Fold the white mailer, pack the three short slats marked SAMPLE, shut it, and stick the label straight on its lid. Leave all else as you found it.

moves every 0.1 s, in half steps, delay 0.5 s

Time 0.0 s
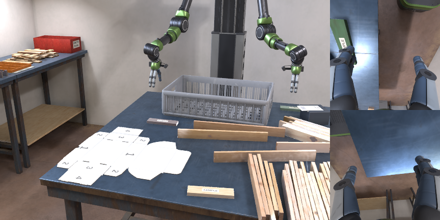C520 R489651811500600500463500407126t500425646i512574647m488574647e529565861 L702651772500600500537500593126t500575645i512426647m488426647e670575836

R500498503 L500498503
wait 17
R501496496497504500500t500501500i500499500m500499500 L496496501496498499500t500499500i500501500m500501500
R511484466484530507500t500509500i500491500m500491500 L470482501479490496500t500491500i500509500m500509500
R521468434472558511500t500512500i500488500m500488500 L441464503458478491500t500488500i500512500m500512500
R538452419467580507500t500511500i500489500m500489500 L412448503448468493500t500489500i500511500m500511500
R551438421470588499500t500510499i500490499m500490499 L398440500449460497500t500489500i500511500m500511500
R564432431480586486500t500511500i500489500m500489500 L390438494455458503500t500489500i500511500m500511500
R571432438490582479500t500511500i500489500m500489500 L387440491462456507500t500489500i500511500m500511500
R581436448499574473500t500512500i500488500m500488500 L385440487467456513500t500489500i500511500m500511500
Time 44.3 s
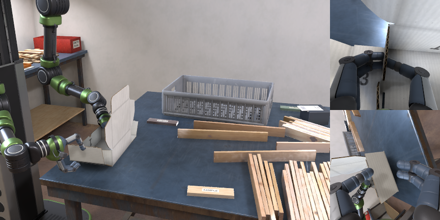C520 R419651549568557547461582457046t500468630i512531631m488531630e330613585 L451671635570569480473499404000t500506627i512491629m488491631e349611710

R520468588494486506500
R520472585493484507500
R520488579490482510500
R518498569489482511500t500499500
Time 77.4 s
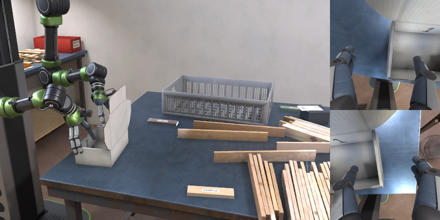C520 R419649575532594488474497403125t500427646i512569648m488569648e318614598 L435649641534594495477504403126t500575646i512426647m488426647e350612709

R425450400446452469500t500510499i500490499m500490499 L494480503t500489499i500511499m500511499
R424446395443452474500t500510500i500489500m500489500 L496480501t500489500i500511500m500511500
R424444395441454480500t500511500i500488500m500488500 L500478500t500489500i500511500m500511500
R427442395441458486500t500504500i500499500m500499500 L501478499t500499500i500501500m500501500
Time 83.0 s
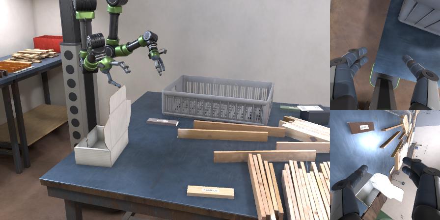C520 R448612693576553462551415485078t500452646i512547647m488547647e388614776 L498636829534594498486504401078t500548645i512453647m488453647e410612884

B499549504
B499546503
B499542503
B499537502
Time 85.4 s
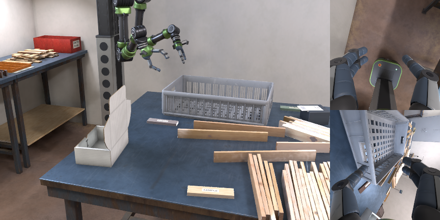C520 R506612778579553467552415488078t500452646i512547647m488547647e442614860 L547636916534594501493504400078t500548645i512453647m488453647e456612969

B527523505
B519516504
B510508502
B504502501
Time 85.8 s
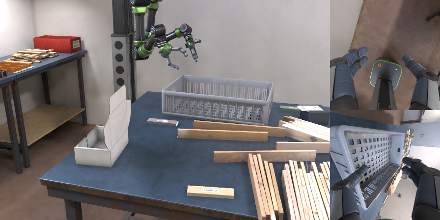C520 R534612792579553470552415490078t500452646i512547647m488547647e466614872 L570636931534594502495503400078t500548645i512453647m488453647e478612981

B507498501
B516496503
B525495505
B533494507
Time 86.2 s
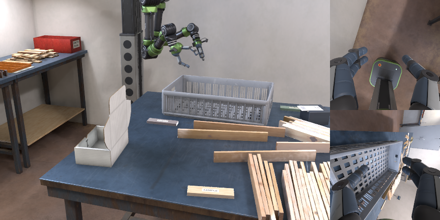C520 R546612798580553470553415491078t500452646i512547647m488547647e477614878 L581636938534594502497503400078t500548645i512453647m488453647e487612987

B540492508
B547491509
B551490510
B555489511
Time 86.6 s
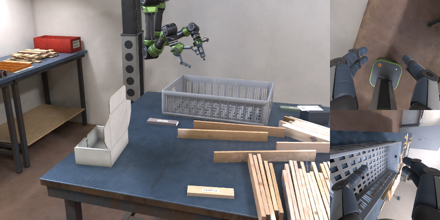C520 R550611796580552471552415491078t500452646i512547647m488547647e484614875 L584636936535594502498504400078t500548645i512453647m488453647e492612985

B558488512
B561488513
B562488513
B562488512
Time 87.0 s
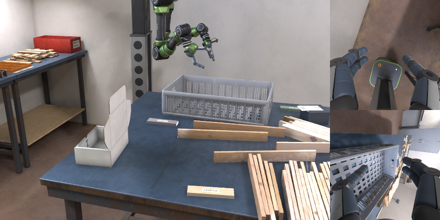C520 R571612791581553473553415492078t500452646i512547647m488547647e498614870 L601636932534594503500503400078t500548645i512453647m488453647e505612979

B561488512
B559488512
L496498501499500499500 B556489511
B551490510
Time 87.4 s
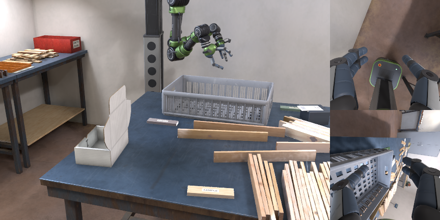C520 R601612784582553476553415494078t500452646i512547647m488547647e524614861 L626636927534594505504504400078t500548645i512453647m488453647e527612971

B546491510
B540492509
B533493507
B526495505
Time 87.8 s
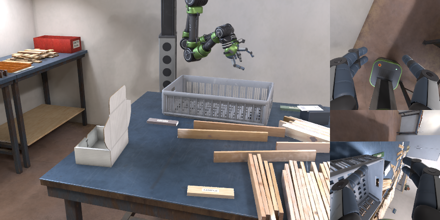C520 R635612778582553480553415496078t500452646i512547647m488547647e558614850 L654636921534594506508503400078t500548645i512453647m488453647e556612960

B518496503
B510498502
hold
hold
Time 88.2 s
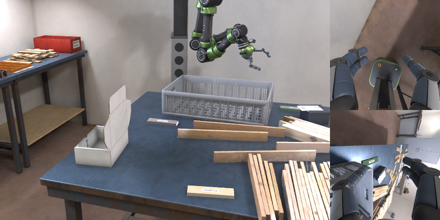C520 R654612776583553482553415497078t500452646i512547647m488547647e574614846 L670636919534594506510503401078t500548645i512453647m488453647e569612956

hold
hold
hold
R527514468483478517500
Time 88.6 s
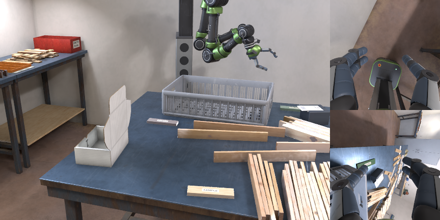C520 R662612775583553482553415498078t500452646i512547647m488547647e583614844 L676636918534594507511503401078t500548645i512453647m488453647e576612954

R548530438467456535500
R567548417462442549500
R571562415465440555500
R569572419469442557500
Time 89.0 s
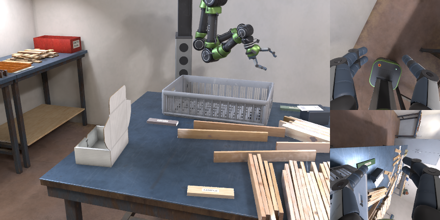C520 R661612775583553482553415498078t500452646i512547647m488547647e583614844 L676636919534594507511503401078t500548645i512453647m488453647e576612954

R568576427472442554500
R565582429473440552500
R564586434476440552500
R561592436476438555500
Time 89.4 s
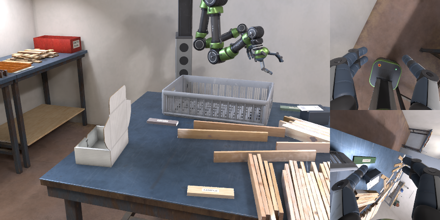C520 R671620763571570494568434532078t500452646i512547647m488547647e596613828 L676636919534594507511503401078t500548645i512453647m488453647e576612954

R558596439477436557500
R557602443479432558500
R551598449480434557500
R534568469486454540500
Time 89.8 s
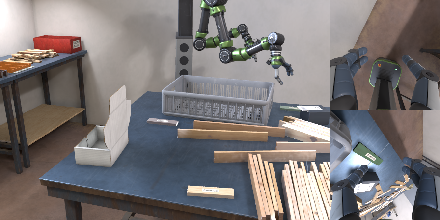C520 R682633751548588503568461562078t500452646i512547647m488547647e607609818 L676636919534594507511503401078t500548645i512453647m488453647e576612954

R514532486
hold
hold
hold
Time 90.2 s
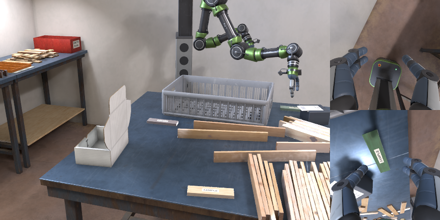C520 R691651740513599504545491589078t500452646i512547647m488547647e623601809 L676636918534594507511503401078t500548645i512453647m488453647e576612954

hold
hold
hold
L499498504
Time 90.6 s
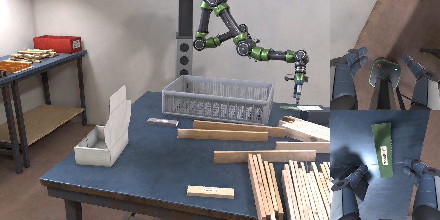C520 R694657737500600500532500595078t500452646i512547647m488547647e631595805 L676636919534594507511503401078t500548645i512453647m488453647e576612954

hold
hold
hold
hold
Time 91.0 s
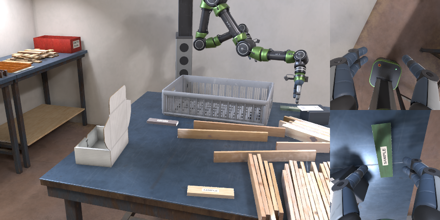C520 R694658737500600500532500595078t500452646i512547647m488547647e631595805 L676636918534594507511503401078t500548645i512453647m488453647e576612954

R496524501500498500500t500504500i500495500m500495500 L499500501
R490548501
R490564501t500504500
R493564501t500504500i500495500m500495500
R497550503t500504500i500495500m500495500
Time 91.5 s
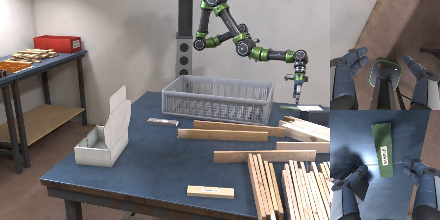C520 R694658737500600500532500595078t500452646i512547647m488547647e631595805 L676636919534594507511503401078t500548645i512453647m488453647e576612954

R499536501t500505500i500495500m500495500
R499518501t500505500i500495500m500495500
Rt500505500i500495500m500495500
R497502503t500505500i500495500m500495500
